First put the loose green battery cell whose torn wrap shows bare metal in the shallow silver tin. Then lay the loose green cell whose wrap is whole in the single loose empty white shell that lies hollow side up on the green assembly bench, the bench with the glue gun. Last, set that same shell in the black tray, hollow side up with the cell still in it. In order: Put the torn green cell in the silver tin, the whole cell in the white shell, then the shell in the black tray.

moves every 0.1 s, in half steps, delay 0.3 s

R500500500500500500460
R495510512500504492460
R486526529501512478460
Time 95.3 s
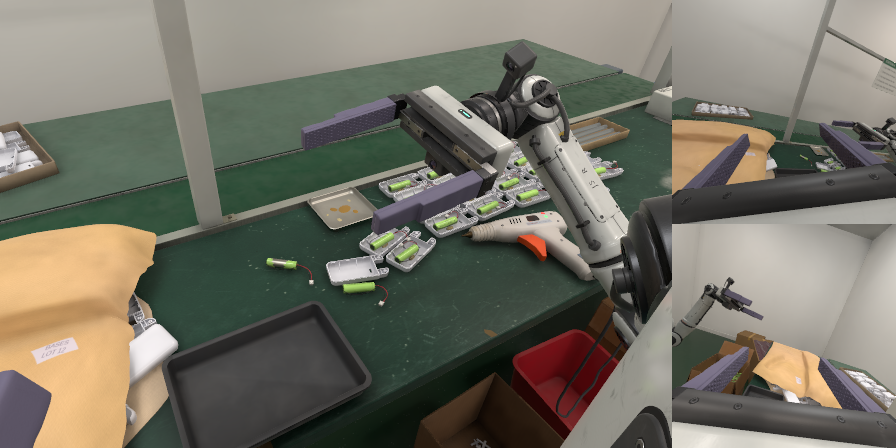C538 R500559345414507449449484584128e594598330 L450551274479507598588458522128e494613191

R477542547502520464500
R470556558503526454460
R466568568503530450460
R463578574505532448460
R463586574505532448475
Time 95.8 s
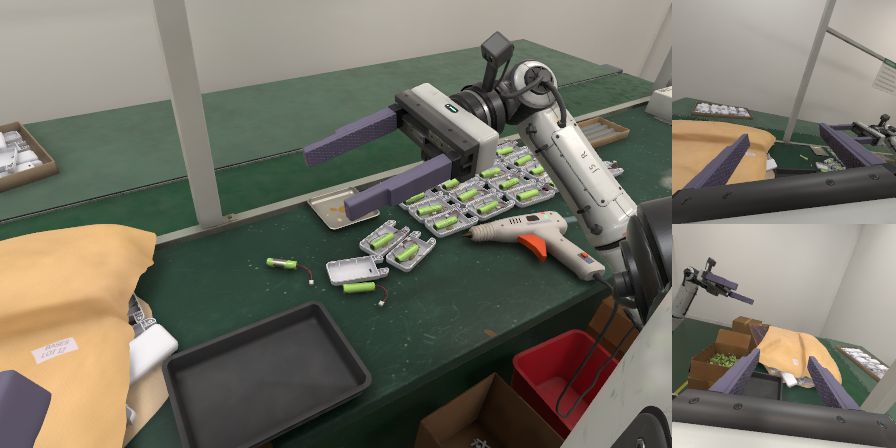C538 R496565352413525458455493589088e596593334 L450551274479507598588458522128e494613191

R463588572503532448500
R466592568503532446500
R470596562505530446500
R475596555505530448500
R477590545505530450500
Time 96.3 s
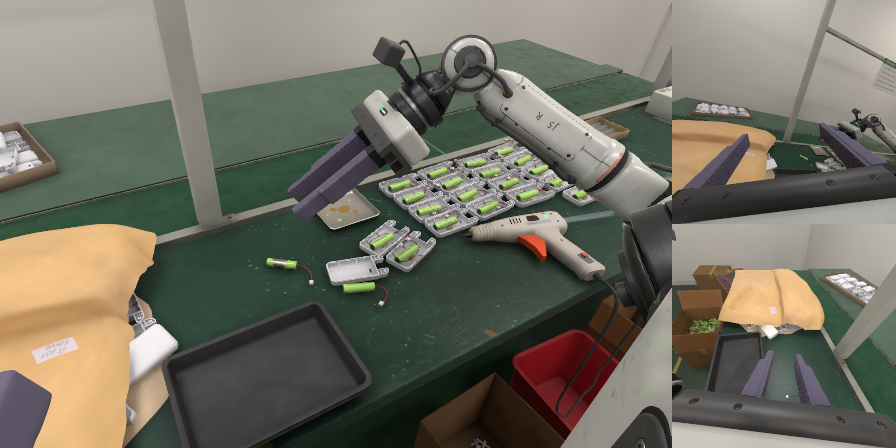C538 R486588372427566483482506598038e598576350 L450551274479507598588458522128e494613191

R484576533505528456500
R489562523504522464500
R495540516501514476500
hold
hold
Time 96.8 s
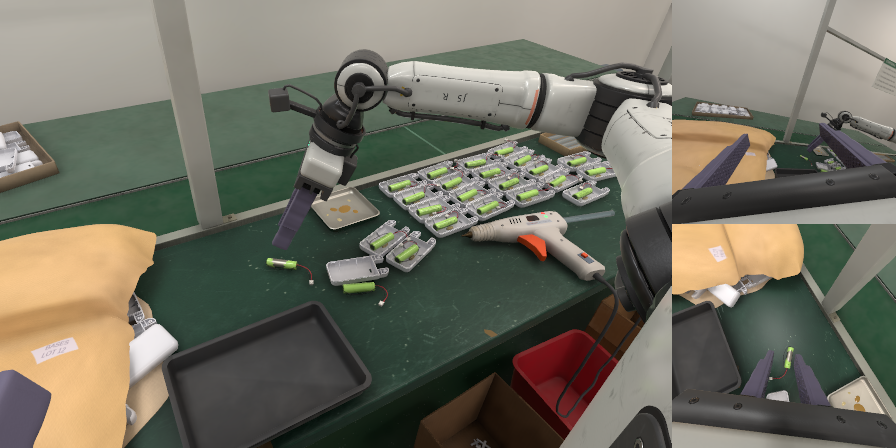C538 R480612384462593500511504599038e581551367 L450551274479507598588458522128e494613191

hold
R498504500502500500485
R492518505
R489534511500502500500
R491536509
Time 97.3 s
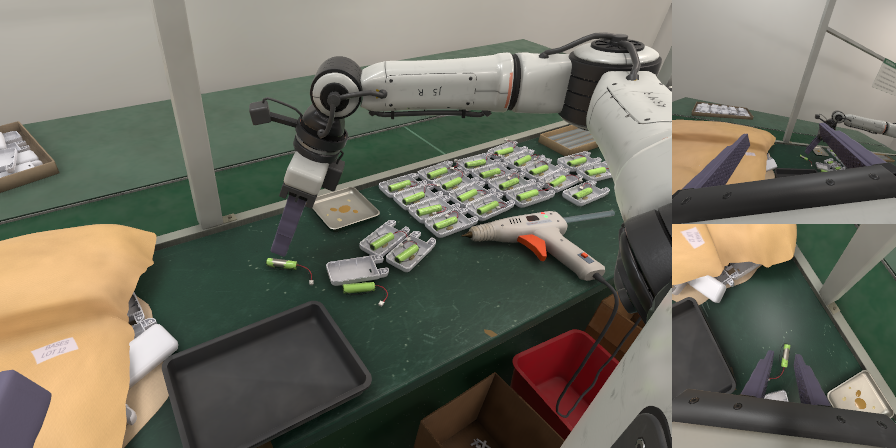C538 R480615385469595502516503599038e574543370 L450551274479507598588458522128e494613191

R498532504
R500526500
R500524500
R500518500
R500512500
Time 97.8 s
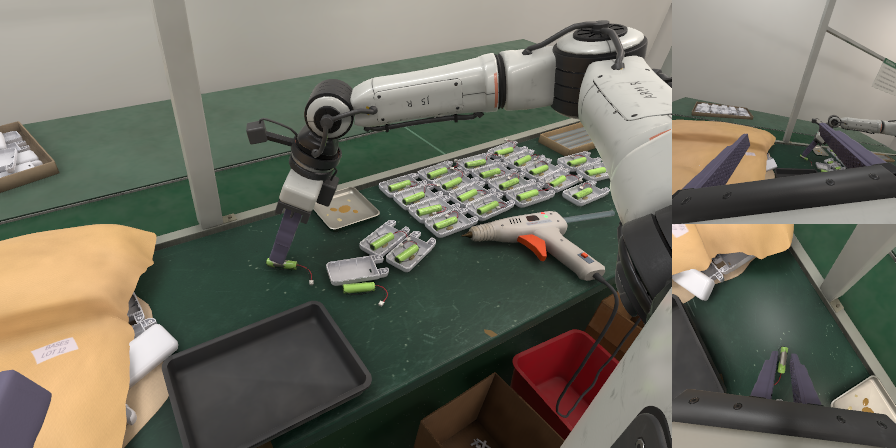C538 R478624387469595503516503599023e570540371 L450551274479507598588458522128e494613191

R500506500
hold
hold
R500500500500500500486
hold
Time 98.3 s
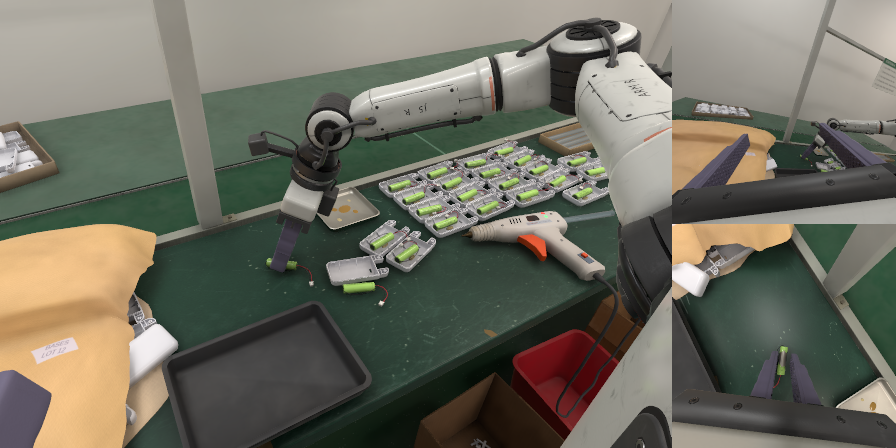C538 R478627387469595503516503599023e569539371 L450551274479507598588458522128e494613191

hold
hold
hold
hold
hold
hold
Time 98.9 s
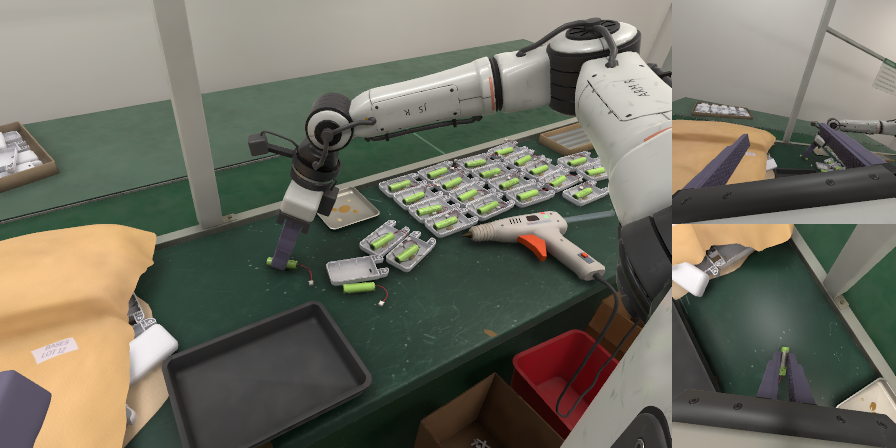C538 R478627387469595503516503599013e569539371 L450551274479507598588458522128e494613191

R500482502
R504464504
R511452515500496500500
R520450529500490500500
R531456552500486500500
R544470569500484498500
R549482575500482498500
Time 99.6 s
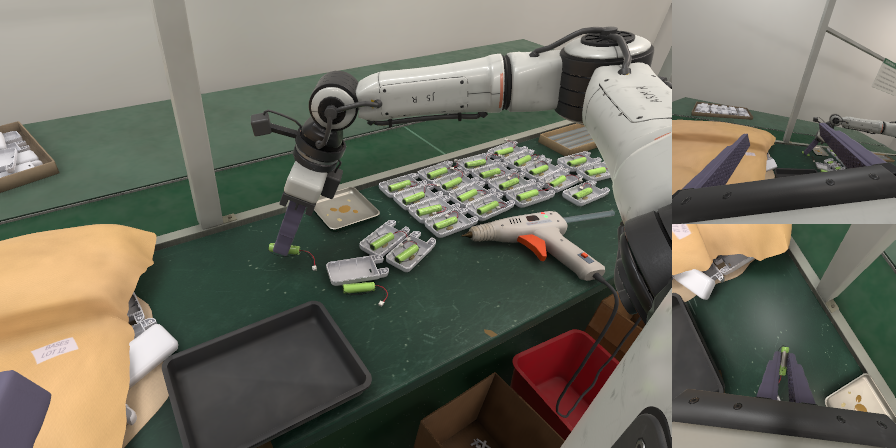C538 R480619389469595502514502599013e572542371 L450551274479507598588458522128e494613191

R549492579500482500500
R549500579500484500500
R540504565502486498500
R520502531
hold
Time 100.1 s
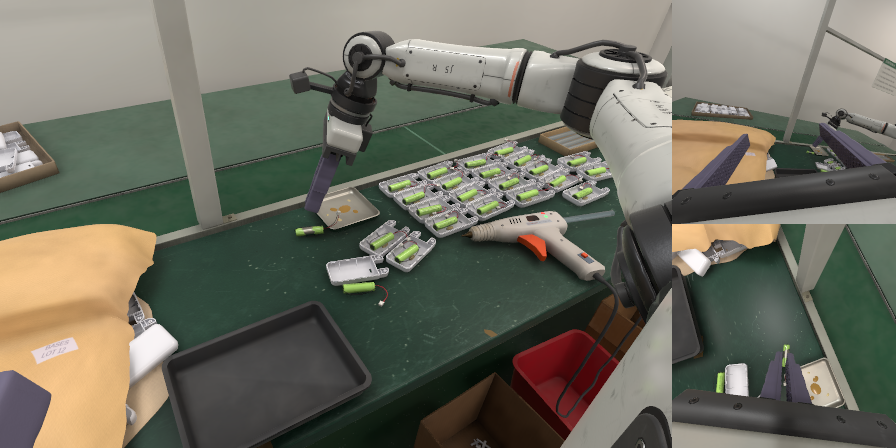C538 R494613411468595495497504600008e576545370 L450551274479507598588458522128e494613191

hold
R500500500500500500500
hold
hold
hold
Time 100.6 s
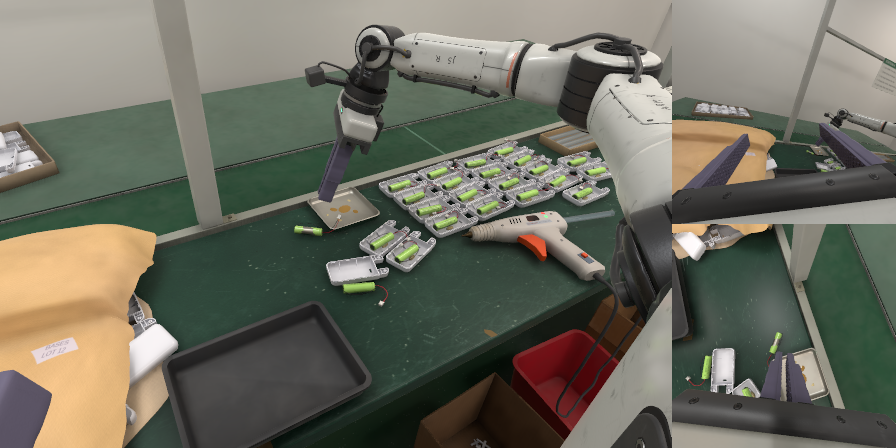C538 R496613415469595495493503600008e575544370 L450551274479507598588458522128e494613191

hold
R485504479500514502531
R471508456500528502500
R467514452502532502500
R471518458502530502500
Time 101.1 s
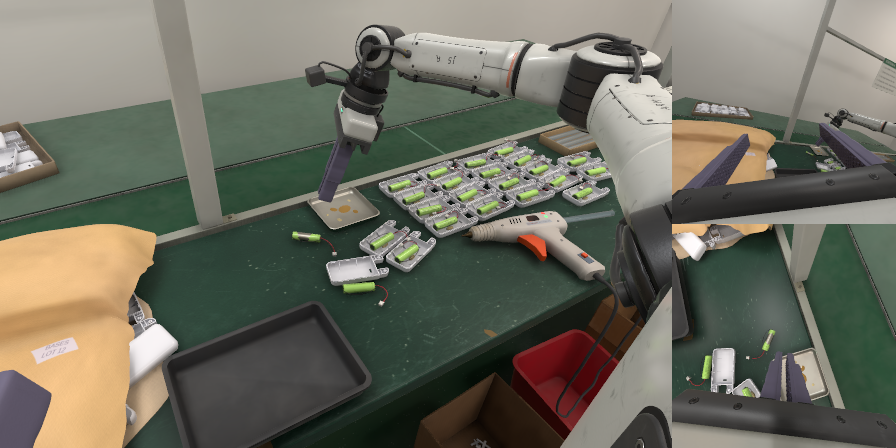C538 R496613414469595496495503600008e575544370 L450551274479507598588458522128e494613191

R484512475500518502500
R495504492
hold
hold
hold
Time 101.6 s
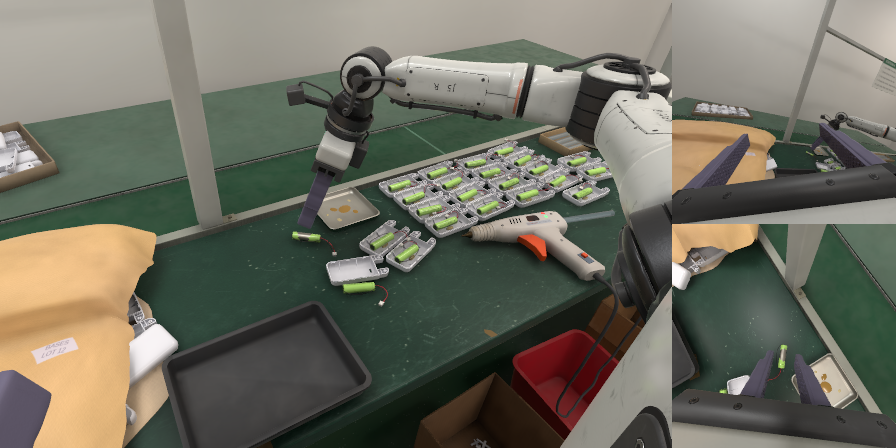C538 R489616404468594504518502598039e578549369 L450551274479507598588458522128e494613191

hold
R494516502500498500484
R490532501
R494534502500498500500
R498530502
R498524500
R500520500
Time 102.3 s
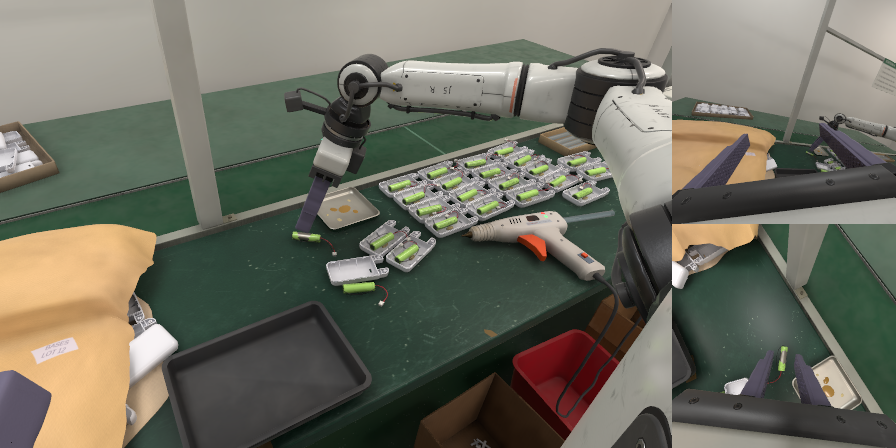C538 R488620404468595503517502599036e577547369 L450551274479507598588458522128e494613191

R502516500
R500512500
hold
R500502500
hold
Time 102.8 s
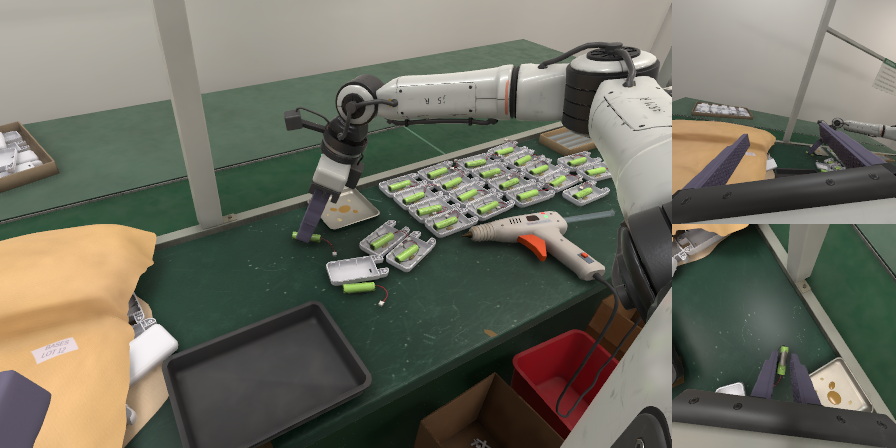C538 R488626405467594503516502599023e575545370 L450551274479507598588458522128e494613191

R500500500500500500486
hold
hold
hold
hold
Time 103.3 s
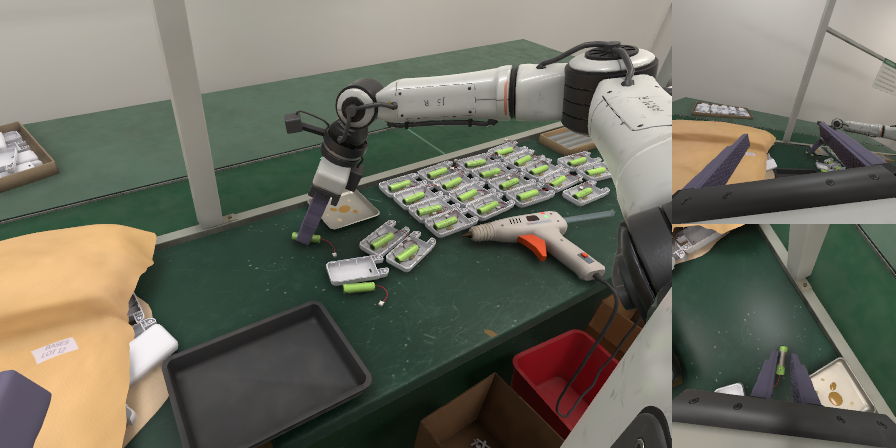C538 R488627405467594503516502599023e575545370 L450551274479507598588458522128e494613191

hold
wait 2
R500480500
R502460504500498500500
R511448515500492500500
R520446527500486500500
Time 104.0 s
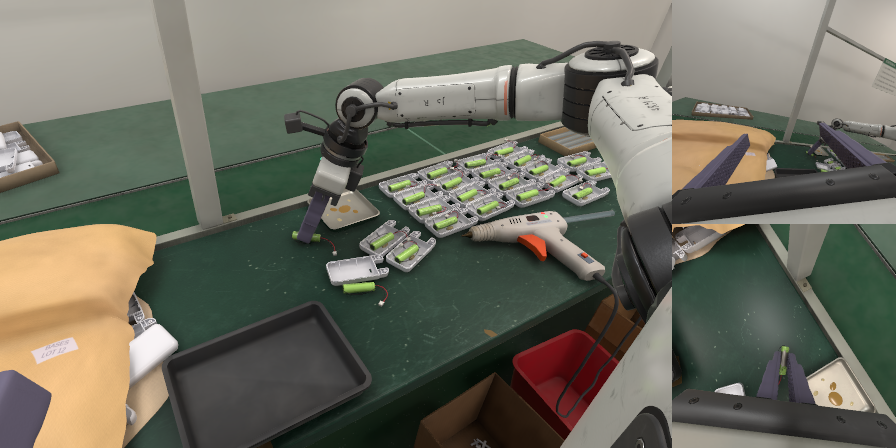C538 R488627405468595503516502599014e575545370 L450551274479507598588458522128e494613191

R537458548498478498500
R550476567500472498500
R552496571500472500500
R546512563500474500500
R533522546502478498500
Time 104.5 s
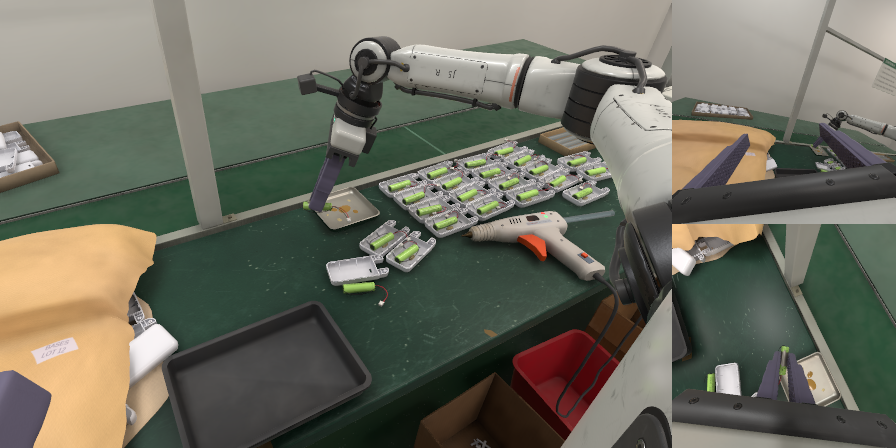C538 R494614413467594498502503600014e577547369 L450551274479507598588458522128e494613191

R520526529504482498500
R509520517
hold
R500500500500500500500
hold
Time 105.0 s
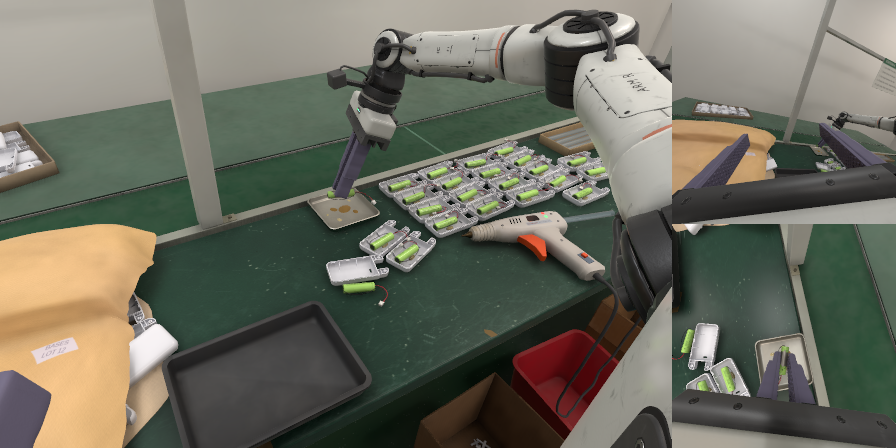C538 R504618426468595492482502598014e568538372 L450551274479507598588458522128e494613191

R500502500
R496516500
R494528502
R496532502
R500528502
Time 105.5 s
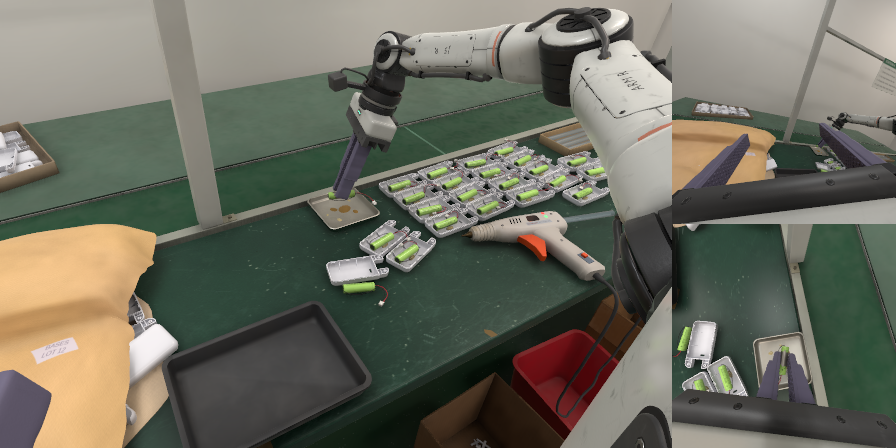C538 R503619426468594492482502598014e567537372 L450551274479507598588458522128e494613191

R500518500
R500508500
hold
R500502500
hold
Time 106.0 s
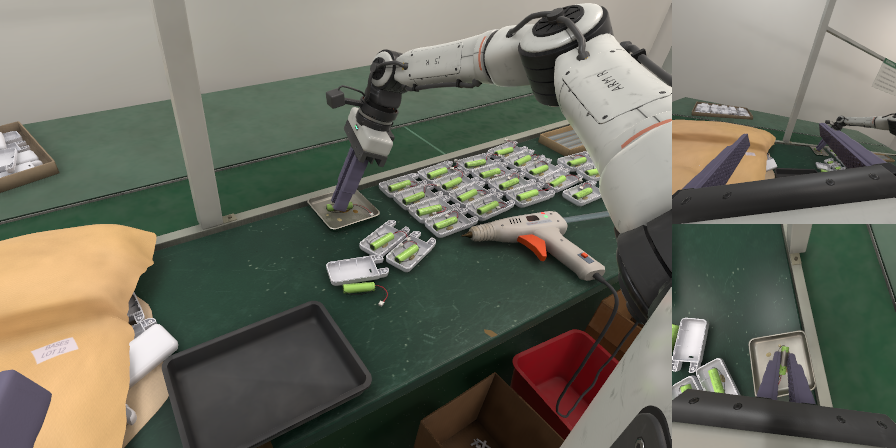C538 R503626426468595492482502598014e562536372 L450551274479507598588458522128e494613191

hold
R500502500500500500518
hold
hold
hold
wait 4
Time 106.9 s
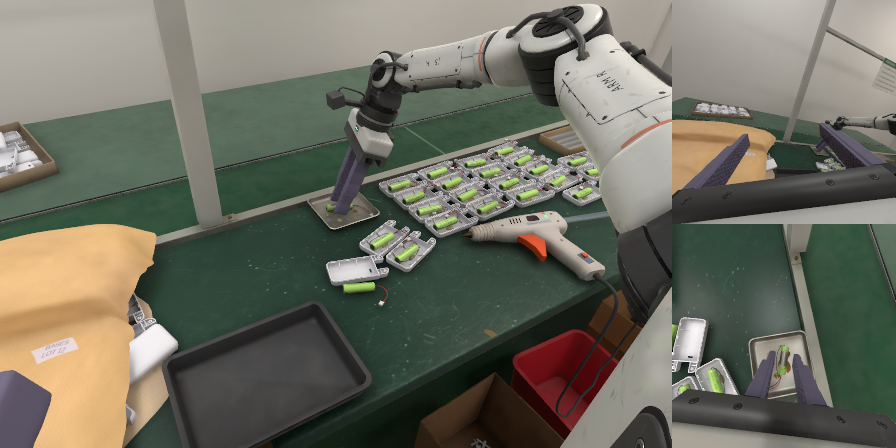C538 R503626426468594492482502598032e562536372 L450551274479507598588458522128e494613191

R500484500
R502470496500502500531
R505468486498510500500
R505474476498518500500
R502476474500520500500
R500478466500528498500
R507480448500544498500
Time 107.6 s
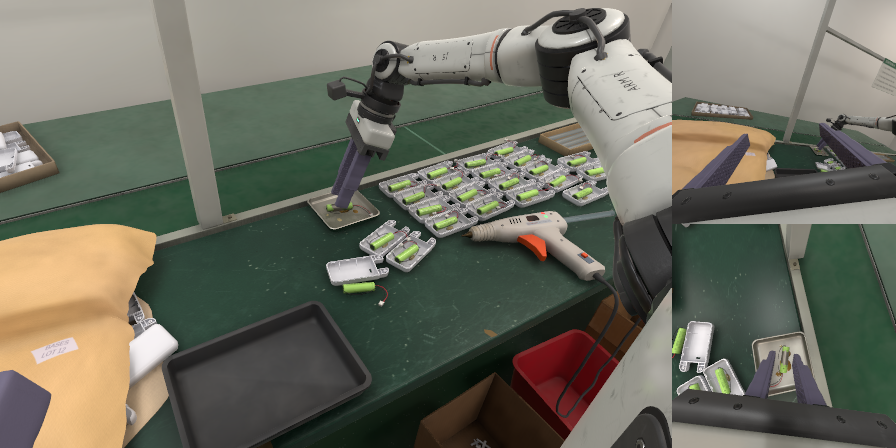C538 R503621424468594493487503599032e572542371 L450551274479507598588458521128e494613191

R514480435500556498500
R517484425500564498500
R515490415500568498500
R516494411500570498500
R514498411498570498500
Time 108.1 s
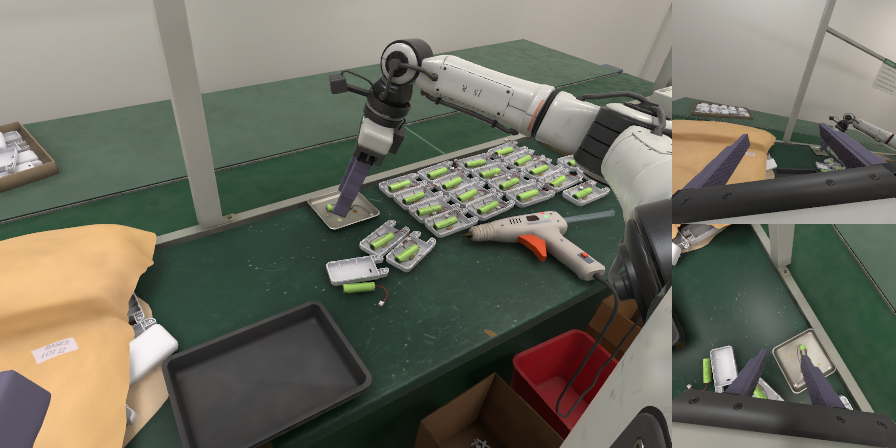C538 R505615413468595504520502598063e585561364 L450551274479507598588458522128e494613191

R514506409496568498500
R514510409496568498500
R513512417498568498500
R511514427498564498500
R510518442498554498500
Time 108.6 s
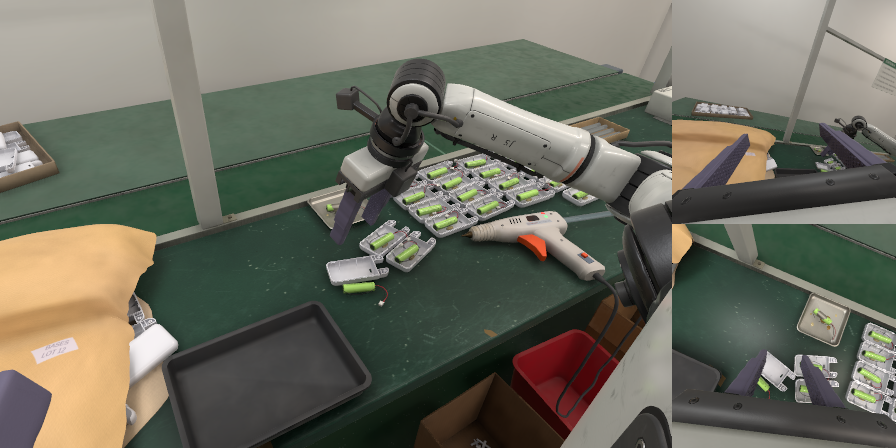C538 R509613389479595524576501565063e593570356 L450551274479507598588458522128e494613191

R506520462498540500500
R503514482498522500500e489486511
R502506494
hold
R500500498498500500500
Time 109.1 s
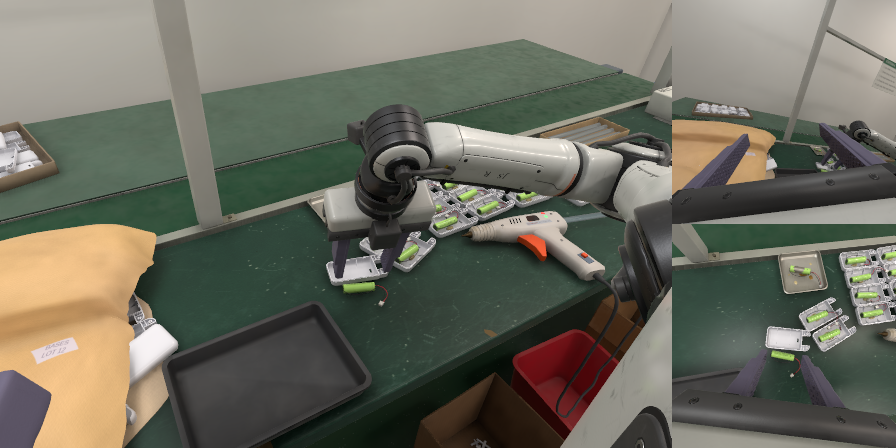C538 R511617372495595532599500516063e588568360 L450551274479507598588458522128e494613191

hold
R500504500
R500520506
R498534508
R498536506
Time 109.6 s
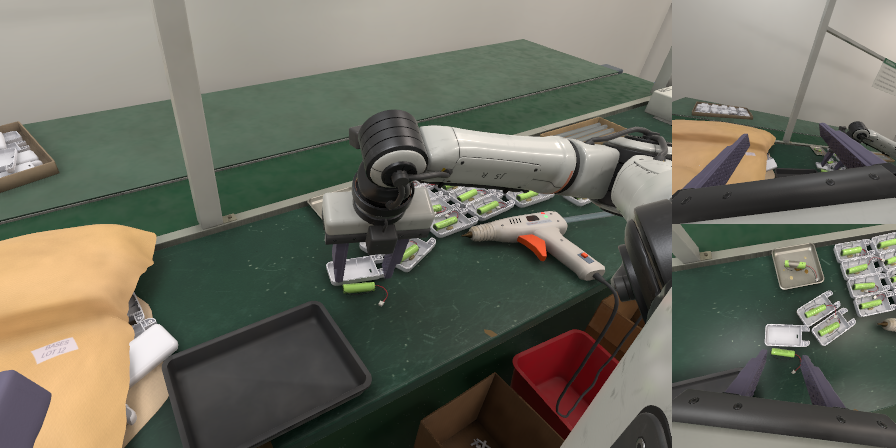C538 R511617371496595531599500513063e587567361 L450551274479507598588458522128e494613191

R498532502
R500522500
R500512502
R500506500500498500500
hold
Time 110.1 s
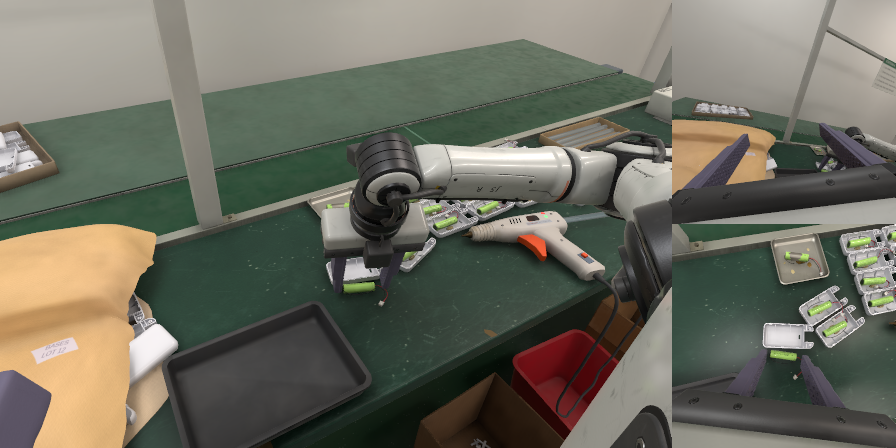C538 R511625372496595530599500513063e588567360 L450551274479507598588458522128e494613191

hold
R500498500500500500481
hold
hold
hold
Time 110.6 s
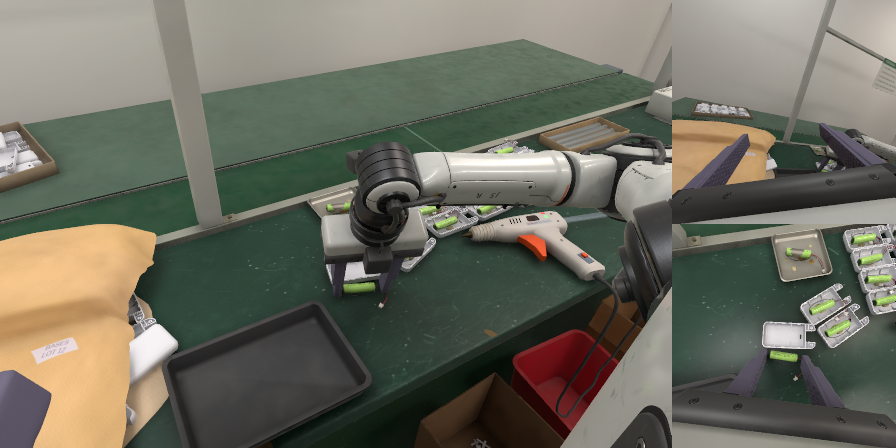C538 R511627372496595531599500514063e588568360 L450551274479507598588458522128e494613191

hold
hold
R500500500500500500494
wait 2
R500486500
R500468502
R498458506494498498500
R497456512486494495500
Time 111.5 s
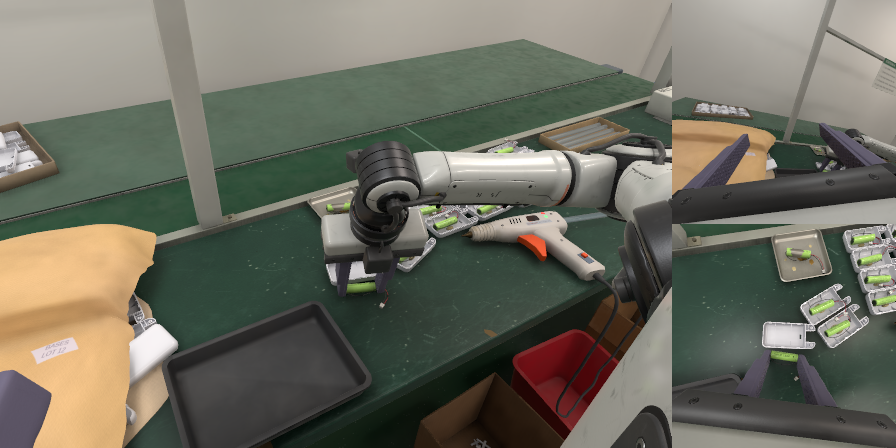C538 R511626372496595530599500514049e588568360 L450551274479507598588458522128e494613191

R494470528479490491500
R490486539477490491500
R490502537480492493500
R494512526486494495500
R497510512492496498500
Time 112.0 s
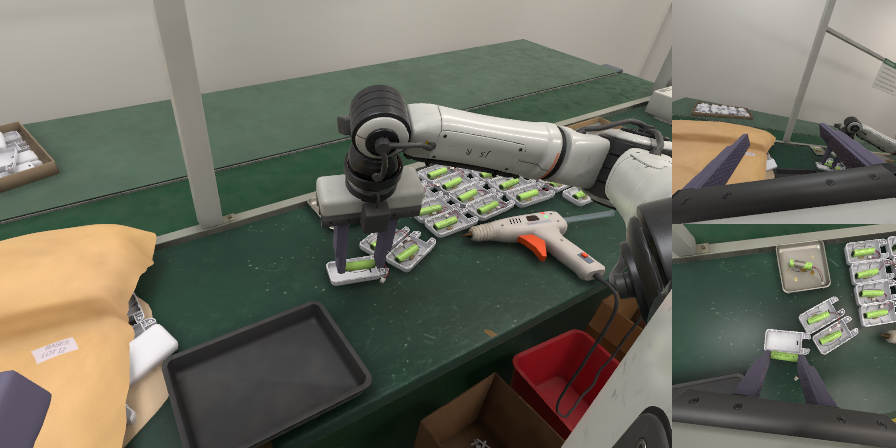C538 R510617377499598518598497519049e585565362 L450551274479507598588458522128e494613191

hold
hold
hold
R500514504
R498526508
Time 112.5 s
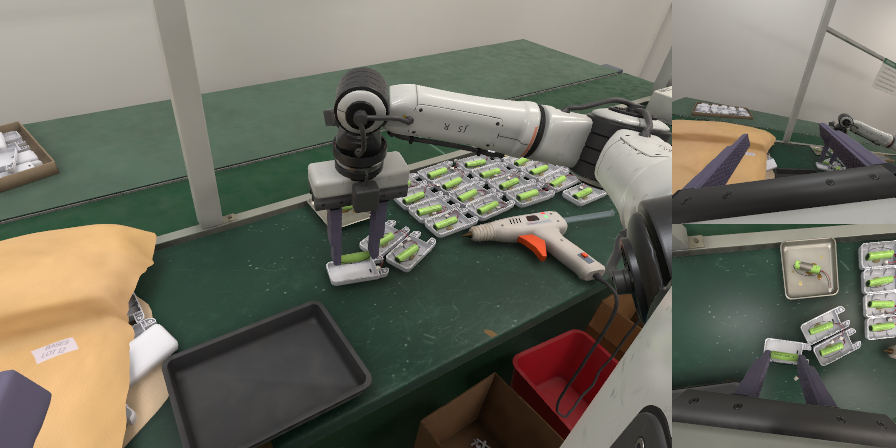C538 R509618381502600509597496524049e582560365 L450551274479507598588458522128e494613191

R498528508
R500524502
R500516500
R500508500
R500504500
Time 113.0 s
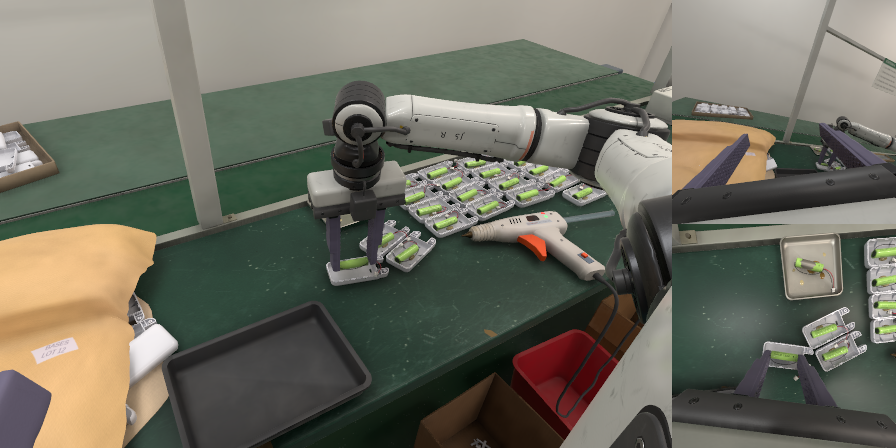C538 R509623382502600509597496524049e581560365 L450551274479507598588458522128e494613191

hold
hold
hold
R500500500500500500510
R500500500500500500505
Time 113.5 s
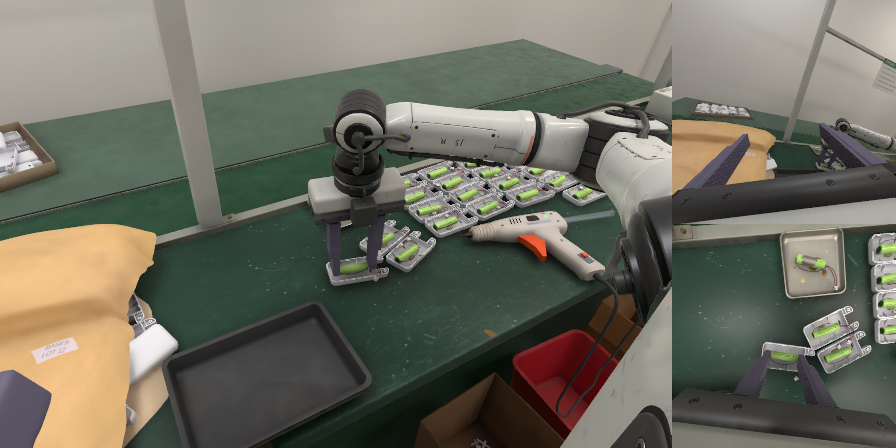C538 R509625382502600509597496524049e582561365 L450551274479507598588458522128e494613191

hold
hold
hold
hold
hold
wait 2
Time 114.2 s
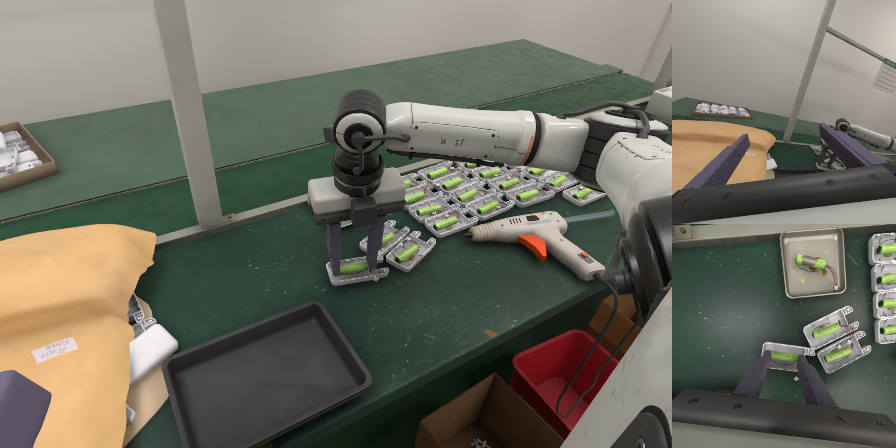C538 R509625382502600509597496524053e582561365 L450551274479507598588458522128e494613191

hold
R500488500
R500478500500496500511
R500482500502482502500
R500494500502466504500
R500500500501450508500
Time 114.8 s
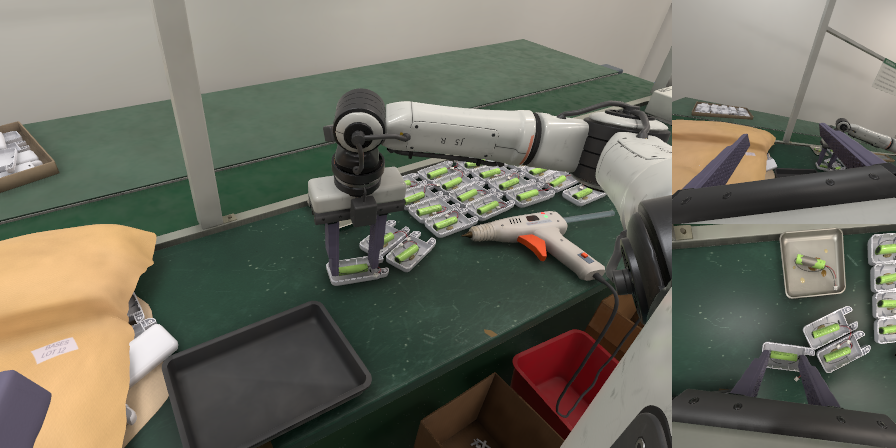C538 R509624382502600509597496524054e582561365 L450551274479507598588458522128e494613191

R500498500503438510500e531524478
R502498500505434510500
R500498500505434510500
R500498500503434508500
R500498500503432508500
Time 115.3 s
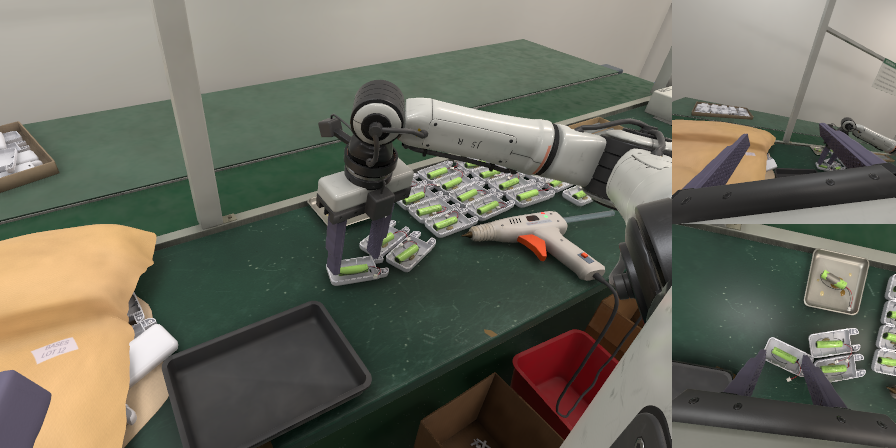C538 R509622382492599510582501557065e587566361 L450551274479507598588458522128e494613191

R500498500503432510500
R500498500505434510500
R500498500505436510500
R500498500503438508500
R500498502503446508500
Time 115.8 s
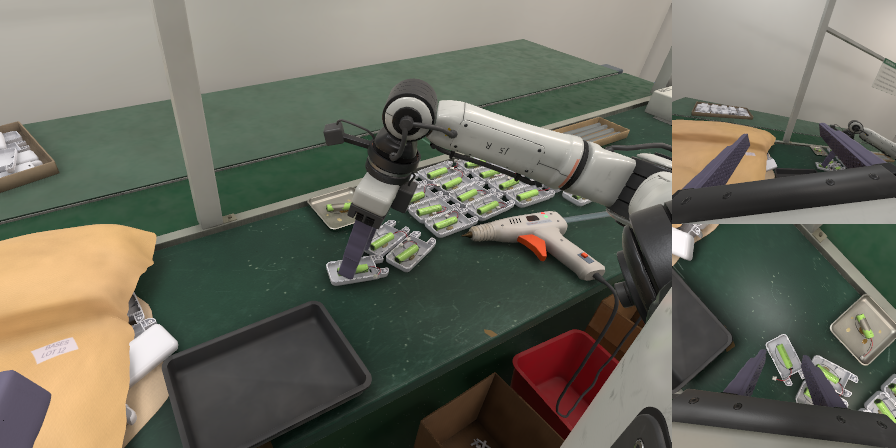C538 R509621382476597503525503597065e594571355 L450551274479507598588458522128e494613191

R500500502502460506500
R502500500502478502500
hold
hold
hold
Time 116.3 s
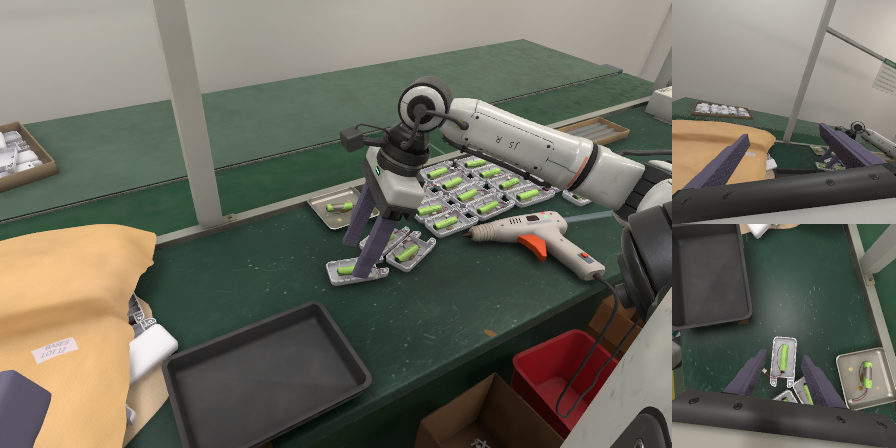C538 R509621382470595493479501598065e595571354 L450551274479507598588458522128e494613191

R496514500
R492526498
R494528498
R498524500
R500518500
